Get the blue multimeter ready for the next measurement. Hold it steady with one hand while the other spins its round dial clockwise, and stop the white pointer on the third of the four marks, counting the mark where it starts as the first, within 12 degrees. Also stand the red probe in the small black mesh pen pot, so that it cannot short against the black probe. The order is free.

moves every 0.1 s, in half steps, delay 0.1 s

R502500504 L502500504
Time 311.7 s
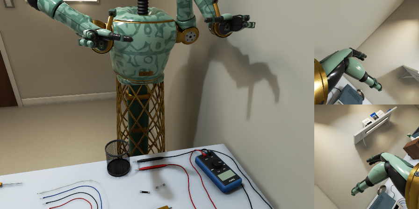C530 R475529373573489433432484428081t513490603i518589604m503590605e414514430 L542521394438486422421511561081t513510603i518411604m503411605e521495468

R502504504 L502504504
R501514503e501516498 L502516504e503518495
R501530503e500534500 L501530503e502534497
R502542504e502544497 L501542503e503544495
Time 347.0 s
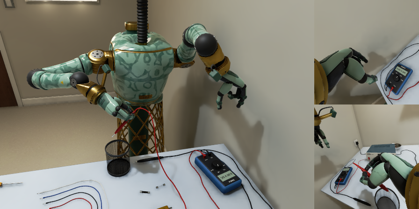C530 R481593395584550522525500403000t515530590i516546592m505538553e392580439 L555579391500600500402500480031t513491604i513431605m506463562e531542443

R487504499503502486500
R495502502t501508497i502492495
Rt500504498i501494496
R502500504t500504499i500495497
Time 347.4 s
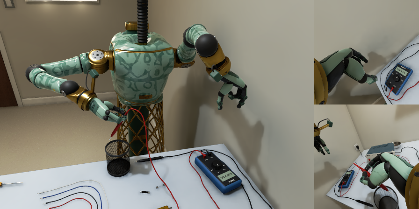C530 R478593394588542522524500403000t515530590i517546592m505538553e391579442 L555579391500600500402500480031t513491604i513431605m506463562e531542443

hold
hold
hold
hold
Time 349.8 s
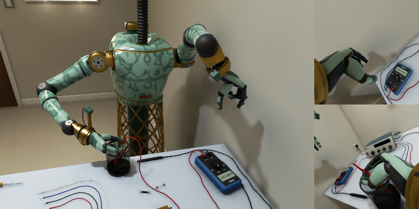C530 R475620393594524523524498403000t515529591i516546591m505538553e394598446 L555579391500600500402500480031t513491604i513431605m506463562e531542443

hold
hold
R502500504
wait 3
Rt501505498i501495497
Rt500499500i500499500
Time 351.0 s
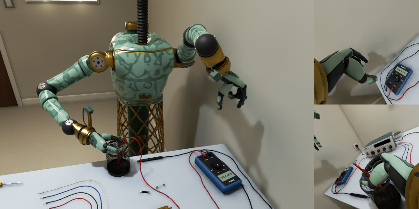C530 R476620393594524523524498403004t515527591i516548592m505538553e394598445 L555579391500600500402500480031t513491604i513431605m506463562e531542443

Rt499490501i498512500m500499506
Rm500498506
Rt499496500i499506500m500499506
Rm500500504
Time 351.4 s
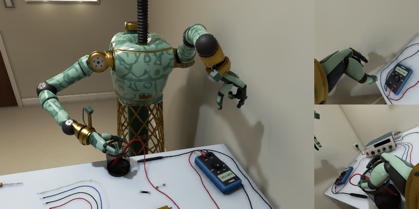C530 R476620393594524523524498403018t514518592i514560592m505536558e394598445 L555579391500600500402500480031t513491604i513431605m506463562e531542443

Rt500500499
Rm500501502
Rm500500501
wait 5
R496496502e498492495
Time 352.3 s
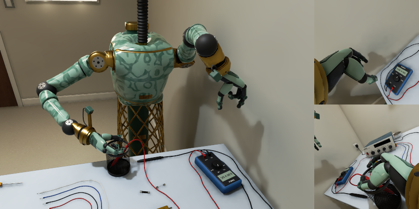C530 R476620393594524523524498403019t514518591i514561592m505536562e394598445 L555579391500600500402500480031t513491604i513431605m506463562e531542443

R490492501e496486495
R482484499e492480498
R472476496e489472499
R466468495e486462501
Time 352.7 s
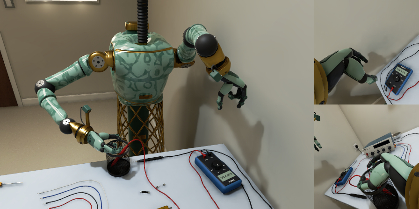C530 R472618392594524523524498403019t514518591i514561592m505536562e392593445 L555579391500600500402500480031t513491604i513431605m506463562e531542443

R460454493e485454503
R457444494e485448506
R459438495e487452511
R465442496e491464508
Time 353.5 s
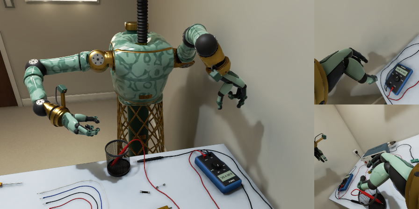C530 R458598389594524523524498403019t514518591i514561592m505536562e387576449 L555579391500600500402500480031t513491604i513431605m506463562e531542443

R502500504
hold
hold
hold
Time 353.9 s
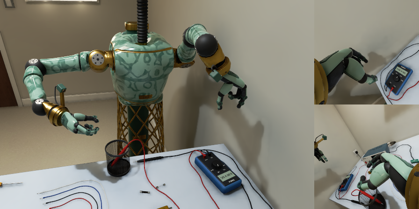C530 R458598389594524523524498403019t514518591i514561592m505536562e387576449 L555579391500600500402500480031t513491604i513431605m506463562e531542443

hold
hold
hold
hold
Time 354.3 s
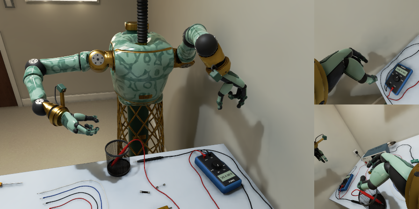C530 R458598389594524523524498403019t514518591i514561592m505536562e387576449 L555579391500600500402500480031t513491604i513431605m506463562e531542443

done
